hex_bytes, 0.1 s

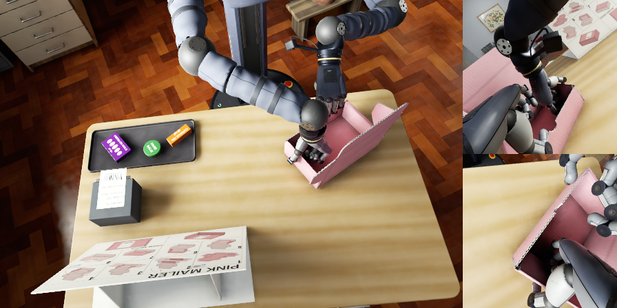R 101 917 423, -42 83 -38, 70 56 45, 23, tips 17 20 106, 16 74 108, 6 43 74, -10 40 66, -22 39 60. L 161 840 527, -4 95 -31, 2 31 95, 29, tips 16 -16 107, 16 -77 108, 6 -43 75, -10 -40 66, -22 -39 59. Camera 943, -9 89 44, 99 10 0

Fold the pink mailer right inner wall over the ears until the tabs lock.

8007FF800800800800C438008008008008008008008008008008008008008008008FA7B286E8A07FB6DCB19800800800800800800800800800800800800800800800
